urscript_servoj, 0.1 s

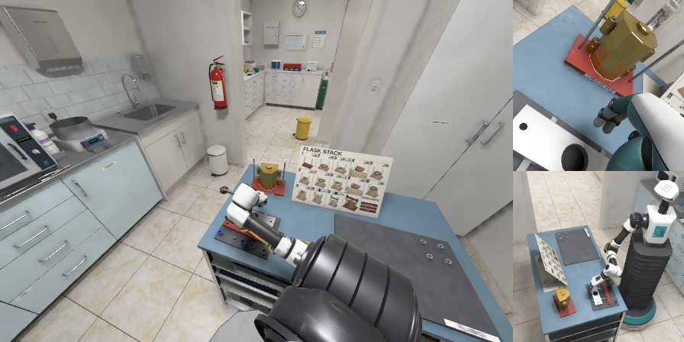R joints -1 29 108 -7 -97 74, 377 -459 936, 0 0 -100, 30 -95 0, 66, tips 15 6 125, 23 87 125, 6 88 125, -10 40 66, -22 39 59. Torso joints 442. Base. Head -51 38. Camera 46 -72 1558, 50 -61 -62, -77 -63 0
servoj([-0.0165, 0.5030, 1.8849, -0.1253, -1.6854, 1.2914])
rq_move(79)
set_thumb([0.015, 0.006, 0.125])
set_index([0.023, 0.087, 0.125])
set_middle([0.006, 0.088, 0.125])
set_ring([-0.010, 0.040, 0.066])
set_little([-0.022, 0.039, 0.059])
set_torso([0.442])
set_base([0.000, 0.000, 0.0000])
set_head([-0.8832, 0.6627])

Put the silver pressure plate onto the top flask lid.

servoj([-0.0291, 0.4607, 1.8058, -0.1673, -1.5954, 1.2988])
rq_move(78)
set_thumb([0.015, 0.006, 0.124])
set_index([0.024, 0.088, 0.125])
set_middle([0.006, 0.087, 0.126])
set_little([-0.021, 0.039, 0.059])
set_base([0.000, 0.000, 0.0005])
